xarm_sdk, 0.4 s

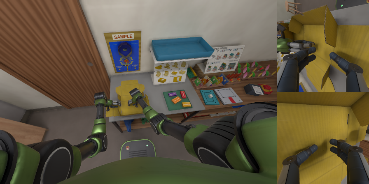R 530 23 806, -1 46 -89, -3 89 46, 32, tips 0 -22 143, 12 26 146, -12 26 146. L 506 160 862, 3 -69 -73, -2 73 -69, 35, tips 0 27 145, 12 -26 146, -12 -26 146. Base. Head -6 57. Camera 97 -6 1726, 54 -5 -84, -10 -99 0
right.set_servo_cartesian([530.3, 23.0, 806.3, 152.5, 0.6, -178.1])
right.set_gripper_position(213)
right.move_thumb(0.0, -22.5, 142.8)
right.move_index(11.5, 26.0, 146.3)
right.move_middle(-11.5, 26.4, 146.2)
left.set_servo_cartesian([506.1, 160.1, 862.0, -136.6, 0.2, -178.0])
left.set_gripper_position(237)
left.move_thumb(0.0, 26.5, 145.3)
left.move_index(11.5, -25.8, 146.3)
left.move_middle(-11.5, -25.8, 146.3)
base.move(0.0, 0.0, 0.0)
head.move(-5.8, 57.3)

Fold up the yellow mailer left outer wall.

right.set_servo_cartesian([525.2, 21.4, 789.7, 152.0, -0.1, -178.0])
right.set_gripper_position(444)
right.move_thumb(0.0, -57.0, 145.9)
right.move_index(11.5, 26.6, 146.3)
right.move_middle(-11.5, 26.9, 146.1)
left.set_servo_cartesian([503.6, 248.6, 848.2, -141.2, 0.0, -178.0])
left.set_gripper_position(241)
left.move_thumb(0.0, 26.7, 145.4)
left.move_index(11.5, -26.4, 146.8)
left.move_middle(-11.5, -26.4, 146.8)
base.move(0.0, -0.1, 0.0)
head.move(-5.6, 57.3)
